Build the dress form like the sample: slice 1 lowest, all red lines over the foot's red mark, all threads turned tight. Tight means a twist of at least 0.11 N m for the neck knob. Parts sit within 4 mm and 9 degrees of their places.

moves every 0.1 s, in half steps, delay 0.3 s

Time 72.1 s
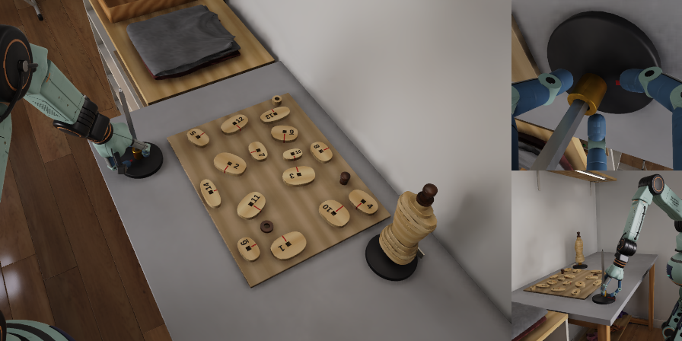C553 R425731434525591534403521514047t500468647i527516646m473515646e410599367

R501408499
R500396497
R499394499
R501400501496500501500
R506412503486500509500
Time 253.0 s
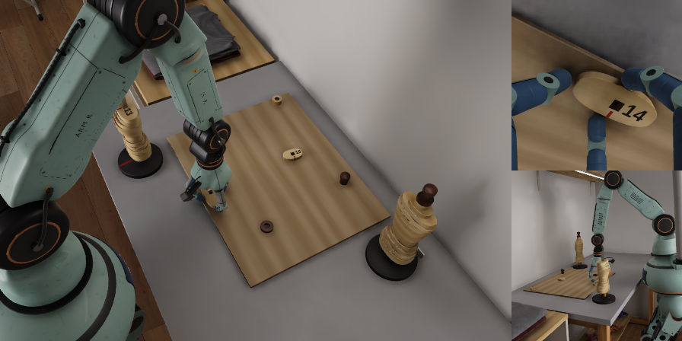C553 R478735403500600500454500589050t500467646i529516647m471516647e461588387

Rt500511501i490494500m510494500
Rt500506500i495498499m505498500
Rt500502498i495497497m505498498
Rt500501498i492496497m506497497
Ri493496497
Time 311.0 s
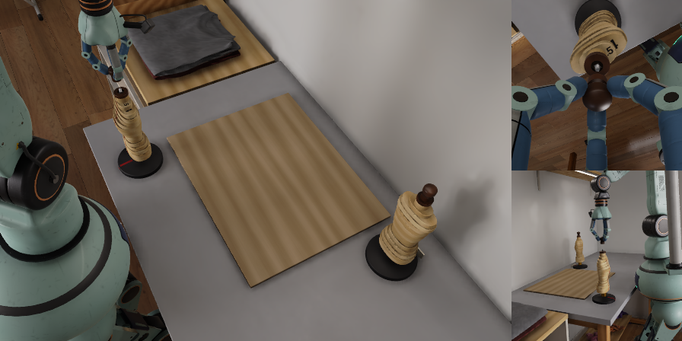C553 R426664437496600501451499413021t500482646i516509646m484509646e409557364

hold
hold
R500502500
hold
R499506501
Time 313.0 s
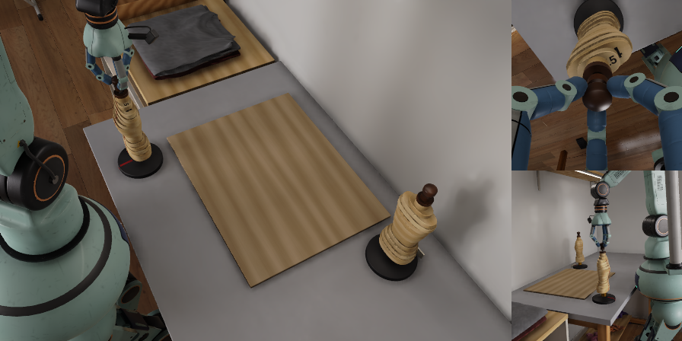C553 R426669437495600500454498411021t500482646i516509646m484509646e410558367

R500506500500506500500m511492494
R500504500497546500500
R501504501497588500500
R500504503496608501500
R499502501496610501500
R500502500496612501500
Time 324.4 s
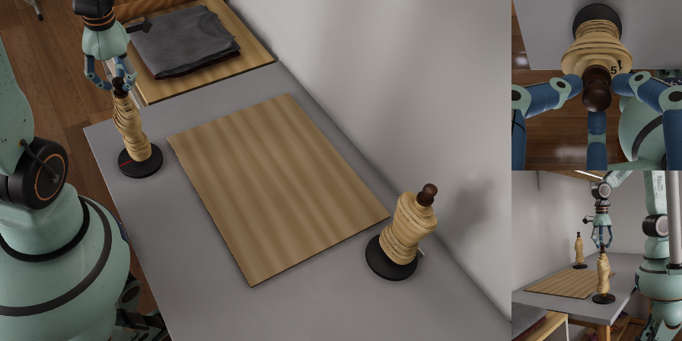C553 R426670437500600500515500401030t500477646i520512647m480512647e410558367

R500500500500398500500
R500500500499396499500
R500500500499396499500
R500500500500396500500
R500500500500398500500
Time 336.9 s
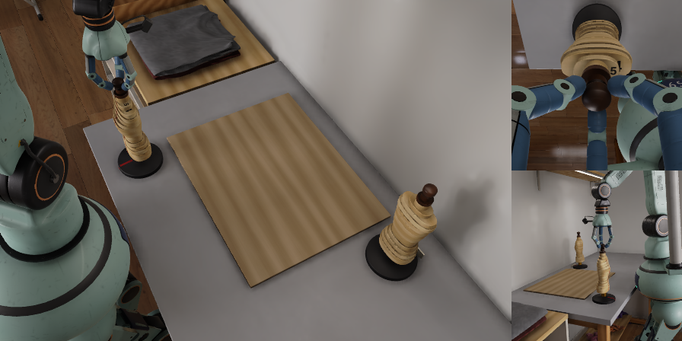C553 R426670437500600500501500400025t500480646i517510647m482511647e410558367

hold
R500500500500476500500t500499500
R500500500500432500500
R500500500500402500500
R500500500499396499500
R500500500500392497500
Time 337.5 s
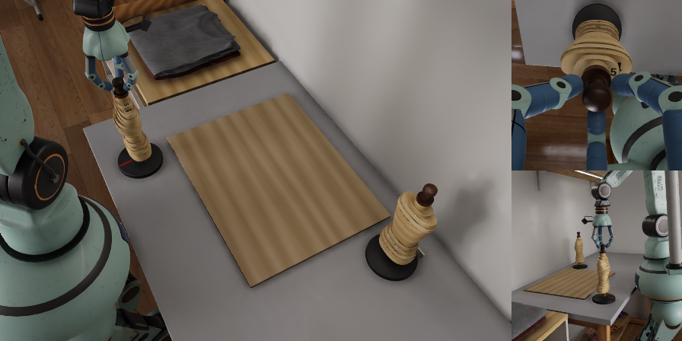C553 R426670437500600500524500403030t500478646i520512647m481511647e410558367

R500500500500390500500
R500500500500392500500
R500502500499394499500
R500500500499394499500
R500500500500392500500
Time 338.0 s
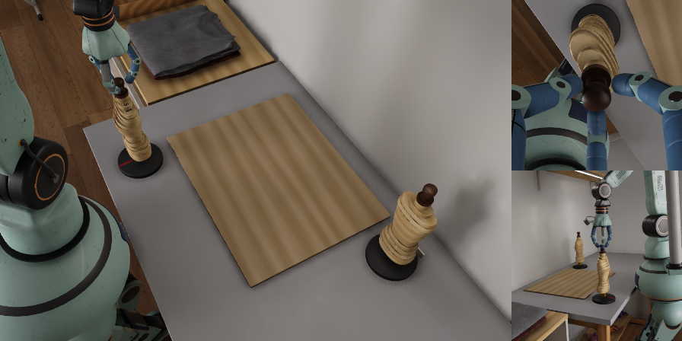C553 R426670437500600500595500469030t500477646i520512647m481511647e410558367

R500500500500390500500
R500500500499394499500
R500500500499394499500
R500500500499394499500
R500500500499392499500
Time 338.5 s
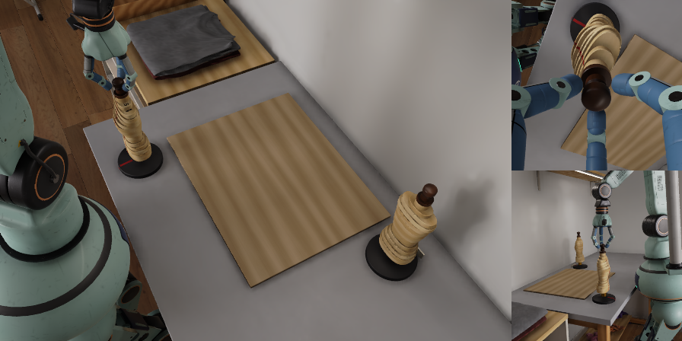C553 R426671437500600500577500564030t500477646i520512647m481511647e410558367

R500500500499392499500
R500500500499392499500
R500500500500392500500
R500500500500390500500
R500500500499390499500
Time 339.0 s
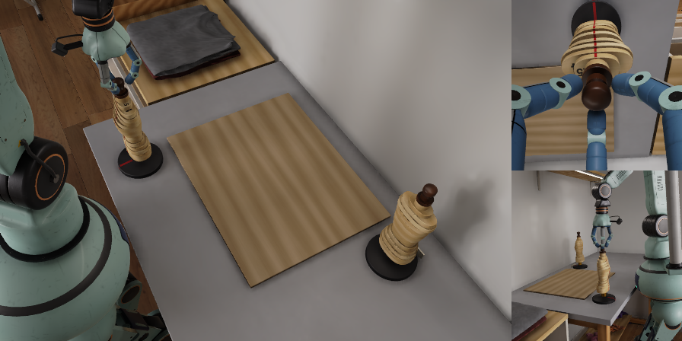C553 R426671437500600500488500599030t500477646i520512647m481511647e410558367

R500500500499394499500
R500500500499394499500
R500500500499392499500
R500500500499392499500
R500500500500392500500
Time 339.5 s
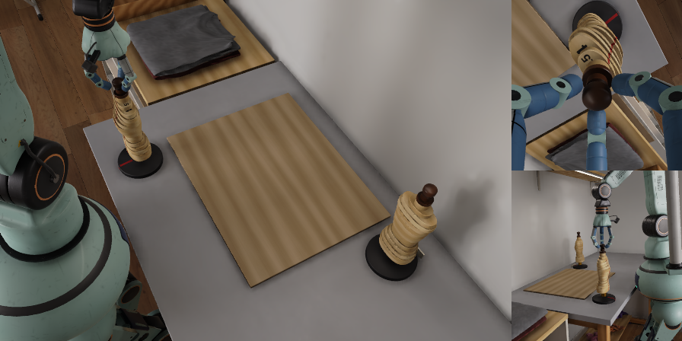C553 R426671437500600500409500542030t500477646i520512647m481511647e410558367

R500500500500394500500
R500500500499392499500t500504500i495497499m504498500
R500500500499390499500
R500500500500418500500t500504500i495497500m504498500
R500500500500460500500t500504500i500499500m501500500
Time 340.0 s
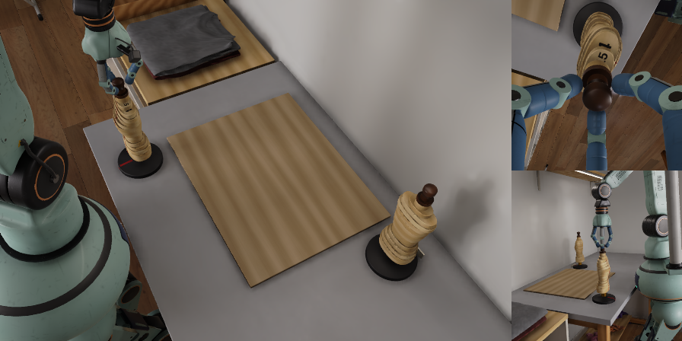C553 R426671437500600500417500444029t500478646i519512647m481511647e410558367

R500500500501514499500t500502499i498497498m504498498
R500500500500568500500t500505498i493495496m508496496
R500500500501600501500t500507497i489493495m511493495
R500500500501608501500t500506497i491496496m508494496
R500500500501610501500t500506497i490496496m508493496
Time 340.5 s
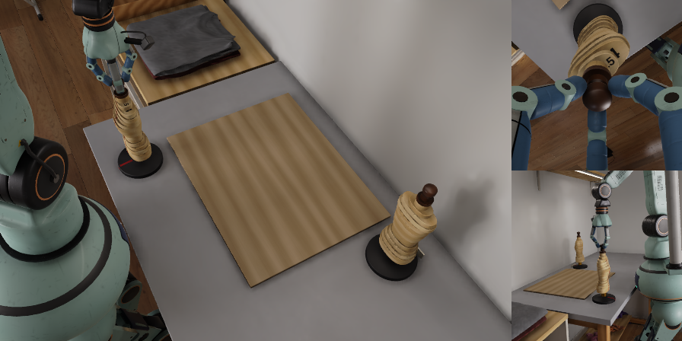C553 R426671437500600500425500433022t500481646i517509646m484510647e410558367

R500500500500612500500
R500500500500608500500
R500500500501610501500
R500500500501610501500
R500500500501610501500
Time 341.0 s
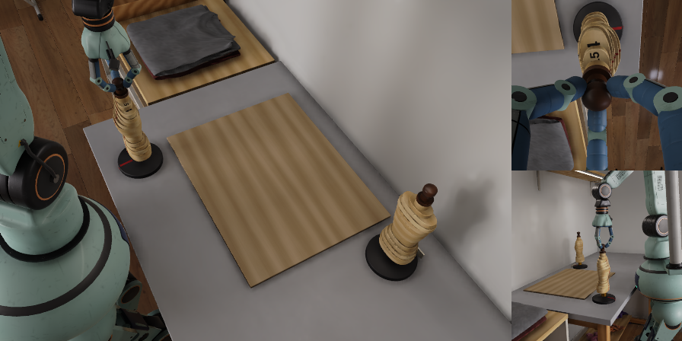C553 R426671437500600500405500530021t500482646i516509646m484509646e410558367

R500500500501610501500
R500500500501610501500
R500500500500610503500
R500500500500612503500
R500500500500614500500
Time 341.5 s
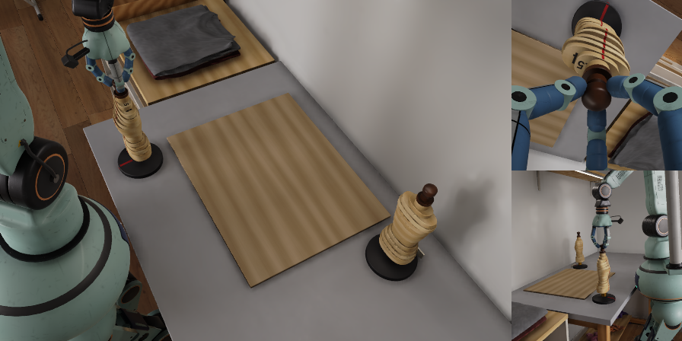C553 R426671437500600500486500599021t500481646i516509646m484509647e410557367

R500498500500612500500
R500498500501608501500
R500500500501612501500
R500500500501608501500
R500498500501610501500
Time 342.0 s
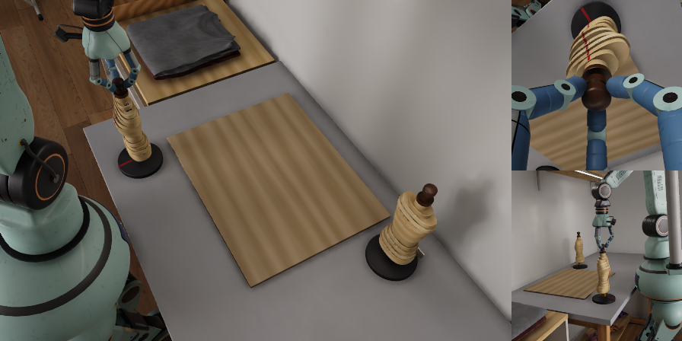C553 R426671437500600500572500569021t500481646i516509646m484509647e410558367

R500498500500610500500
R500500500500610500500
R500500500501612501500
R500498500501610501500t500507497i491497496m508493495
R500498500500586500500
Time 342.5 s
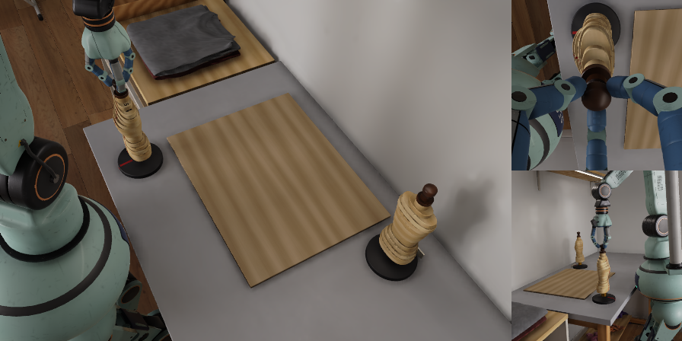C553 R426671436500600500593500464021t500481646i516509646m484509647e410558367

R500500500500540500500t500504498i493500497m505494497
Rt500505498i492501497
R500500500500502500500i491500497m505492497
Rt500506497i491498496m506491496
Rt500507497
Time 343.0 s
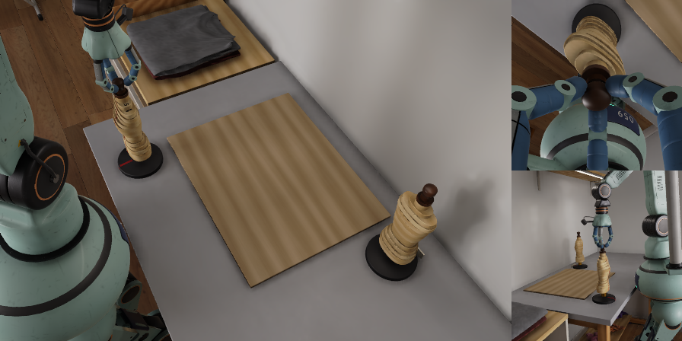C553 R426671436500600500565500424021t500481646i516509646m485510646e410557367

Ri491496496
hold
R499502501
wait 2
Rt500505498i494497498m505493497
Rt500502499i498499499m502498499
Rt500499500i501501500m499501500
Rt500497500i503502500m497501500
Rt500495500i504502500m495502500
Rt500492500i508503500m492504500
hold
Rm496502500
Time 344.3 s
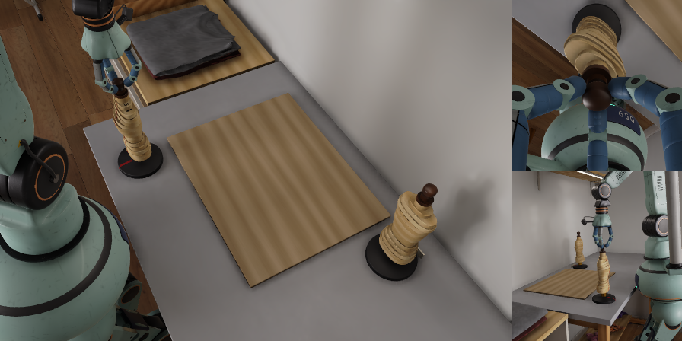C553 R426671437500600500565500424025t500480646i517512646m483511646e410558367

Rt500505501i496497501m505496500
Rt500510501i491494501m510494500
Rt500511500i490494500m510494500
Rt500503499i496498499m504498499
Rt500507496i490494494m510494494
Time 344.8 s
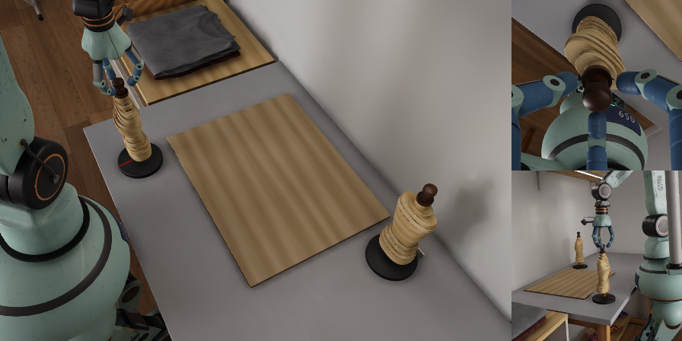C553 R426671437500600500565500424034t500475647i522513647m478512647e410558367

Rt500513493i483490489m518490489
R500500500500502500500t500515493i480489488m520488488
R500498500500512500500t500515493m520489488
R500498500500524500500i480489488
R501500501500530500500m520488488
R501498501500532500500t500516492i478489487m520486487
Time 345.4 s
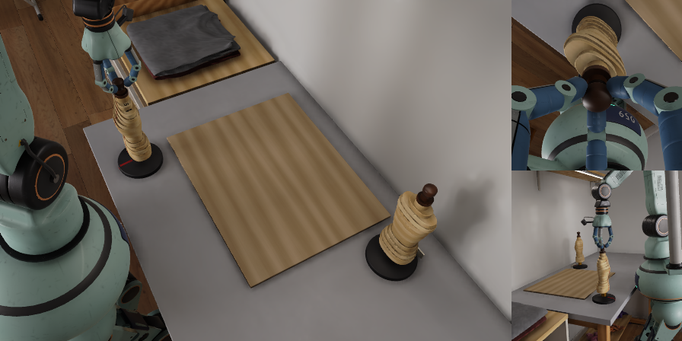C553 R426671436500600500562500422020t500483645i516509646m485509646e410558367

R501498501500532500500i476490486m520486486
R501500501501532499500
R501498501501530499500m519485487
R501498501500530500500
R501500501500532500500i475492486m518483486
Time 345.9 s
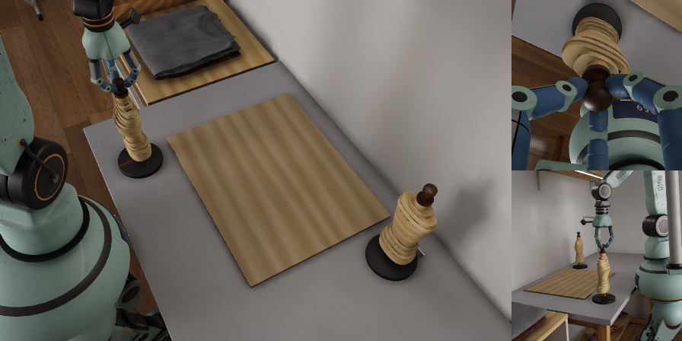C553 R426671436500600500540500408020t500483645i517507646m486510646e410558367

R503498500500532500500
R501498499500532500500i474495486m517480486
R500500500500530500500
R500498500500518500500
Ri474497486m516479486
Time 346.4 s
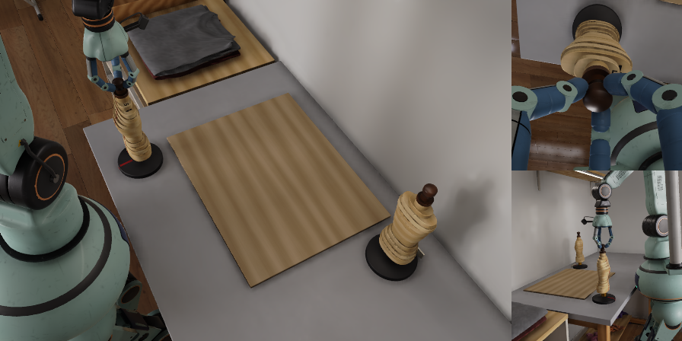C553 R426671437500600500512500401019t500483645i517505646m487512646e410558367

hold
Ri473497486m516478486
hold
Ri473498486m516477486
hold
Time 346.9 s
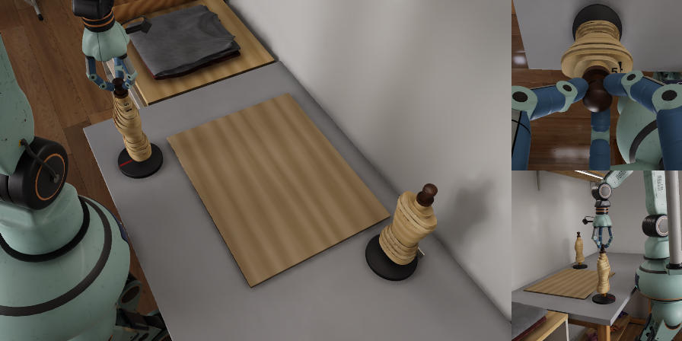C553 R426671437500600500502500400019t500483645i517506646m486511646e410558367

Rt501516492i472499486m515476485
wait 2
R500498500t500508496i486497494m510489493
Rt500501500i500499500m501500500
Rt500498500i502501500m499501500
Rt500496500i503502500m497502500
Rt500492500i506505500m492503500
Rt500491500i506507500m490502500
Rt500494500i504506500m493501500
Rt500497500
R501500499500486500500t500499501
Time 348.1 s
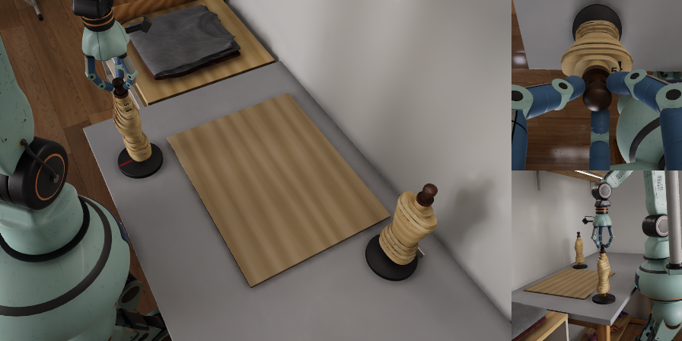C553 R426671437500600500501500400031t500477646i521509646m481514646e410558367

R501500499500460500500
R500500500500440500500
R500500500500436500500
R500500500500450500500i500500501
R500500500500476500500
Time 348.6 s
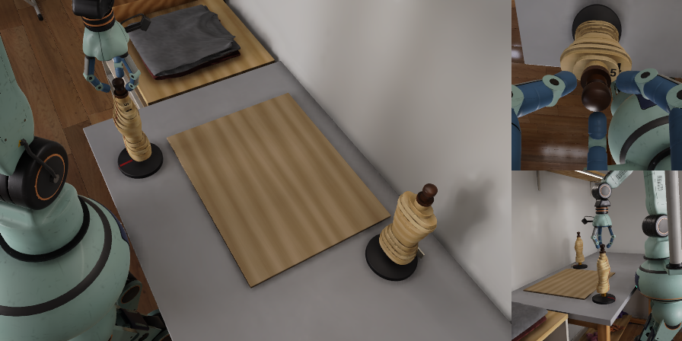C553 R426671436500600500521500402040t500472647i524514646m476515646e410558367

hold
hold
R500500500500500500500t500512500i489494500m509494501
hold
Rt500512499i490494499m510494500
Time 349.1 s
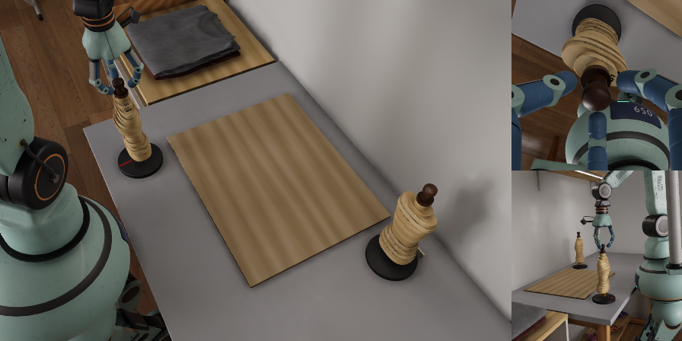C553 R426671437500600500548500412040t500472647i524514647m476515646e410558367

Rt500503499
Rt500505498i493496497m506496497
Rt500512494i484491491m515491491
Rt500519490i476487485m523487485
Rt500521489i475486483m524486484
R500498500500508500500
R500498500500520500500i476486484
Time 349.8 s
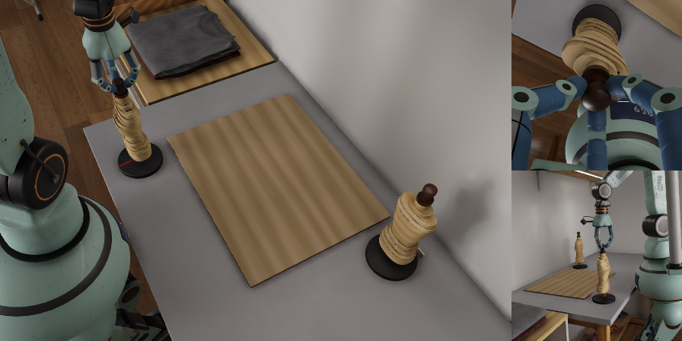C553 R426671437500600500548500412020t500482647i515508647m484509647e410558367

R500498500500530500500t500519490
R500498500500532500500i475487484m522485485
R500498500500534500500
R500498500500534500500i473490484m520483485
R500498500500534500500
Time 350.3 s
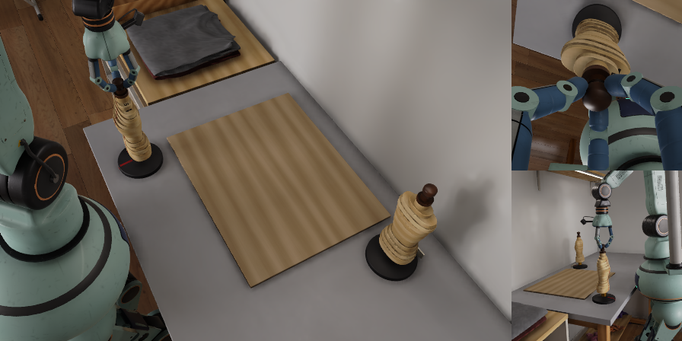C553 R426671436500600500531500405019t500483646i517506647m486511646e410558367

R500498500500534500500i472492484m518480486
R500498500500526500500i472493484m517478485
hold
R500498500500504500500i471495484m516476485
hold
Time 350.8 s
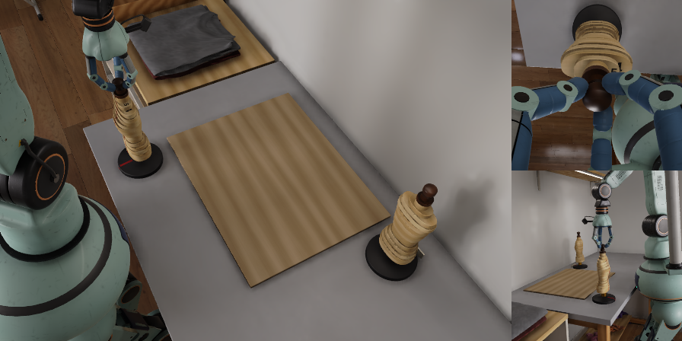C553 R426671437500600500502500400019t500483646i517504646m488514646e410558367

Ri471497484m515474485
Rt500510495i486496493m510488493
Rt500501500i500499500m501500500
Rt500498500i502501500m498501500
Rt500496500i503503500m496501500
Rt500490500i508507500m490502500
Rt500490500i507509500m489501500
Rt500494500i504507500m492499500
hold
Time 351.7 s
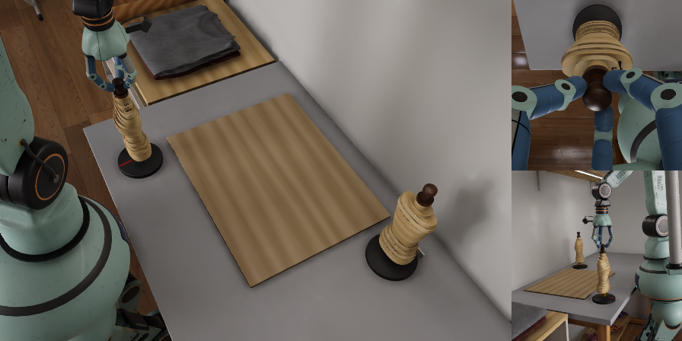C553 R426670437500600500500500400025t500480646i520505647m486516646e410557367

Ri499502500
Rm499499500
R500496500
R500486497
R500466497
R500444500
